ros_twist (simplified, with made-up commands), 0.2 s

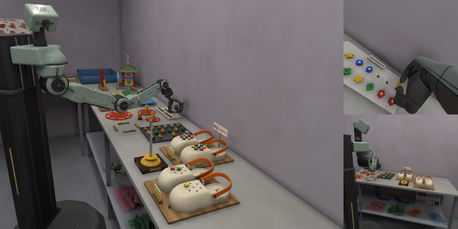R 638 611 40, 0 0 -100, 84 54 0, 6, tips 23 37 129, 25 71 131, 8 53 79, -14 50 71. Base. Camera 836 -1219 667, -12 94 -33, 99 14 4

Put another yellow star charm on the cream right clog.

twist: {linear: {x: 0.000, y: 0.001, z: 0.018}, angular: {x: 0.00, y: 0.00, z: 0.00}}
gripper: {position: 0.000}
thumb: {thumb_x: 0.000, thumb_y: 0.000, thumb_z: 0.000}
index: {index_x: 0.000, index_y: 0.000, index_z: 0.000}
middle: {middle_x: 0.000, middle_y: 0.000, middle_z: 0.000}
ring: {ring_x: 0.000, ring_y: 0.000, ring_z: 0.000}
cmd_vel: {linear: {x: 0.000, y: 0.000}, angular: {z: 0.00}}
